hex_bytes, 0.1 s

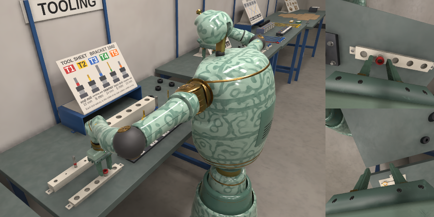R 266 533 1588, -1 100 0, -78 -1 63, 54. L -267 738 834, 0 100 0, -60 0 -80, 38. Base. Camera 1602, -2 48 88, 100 4 0

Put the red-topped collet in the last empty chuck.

800800800800800800812800800800800800800FFF800800800
